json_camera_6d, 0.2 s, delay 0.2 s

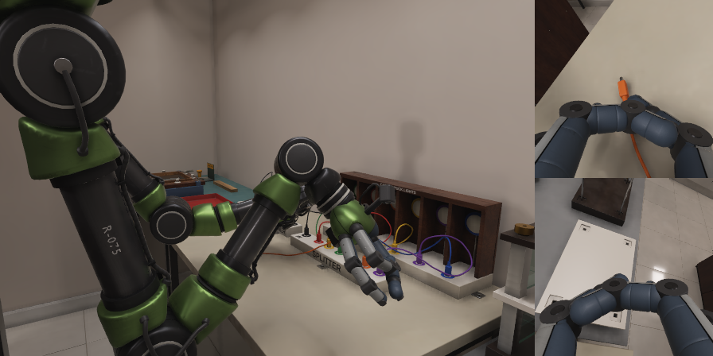R 172 153 483, 33 71 -63, -70 -27 -67, 0, tips 0 -4 143, 12 -22 97, -12 25 147. L -44 170 1088, -78 52 35, 53 24 81, 0, tips 0 11 146, 12 21 97, -12 -25 147. Base. Camera 419, 0 -98 -19
{"right": {"position": [0.172, 0.153, 0.483], "rotation": [0.639, -0.655, -0.404, -0.696, -0.270, -0.665], "gripper": 0.000, "thumb": [0.000, -0.004, 0.143], "index": [0.012, -0.022, 0.097], "middle": [-0.012, 0.025, 0.147]}, "left": {"position": [-0.044, 0.170, 1.088], "rotation": [-0.334, -0.821, 0.463, 0.530, 0.243, 0.813], "gripper": 0.000, "thumb": [0.000, 0.011, 0.146], "index": [0.012, 0.021, 0.097], "middle": [-0.012, -0.025, 0.147]}, "base": [0.000, 0.000, 0.000]}

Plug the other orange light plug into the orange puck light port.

{"right": {"position": [0.172, 0.153, 0.483], "rotation": [0.639, -0.655, -0.403, -0.696, -0.270, -0.665], "gripper": 0.000, "thumb": [0.000, -0.004, 0.143], "index": [0.012, -0.022, 0.097], "middle": [-0.012, 0.025, 0.146]}, "left": {"position": [-0.048, 0.178, 1.089], "rotation": [-0.335, -0.820, 0.464, 0.533, 0.242, 0.811], "gripper": 0.000, "thumb": [0.000, 0.011, 0.146], "index": [0.012, 0.022, 0.098], "middle": [-0.012, -0.025, 0.146]}, "base": [0.000, 0.000, 0.000]}
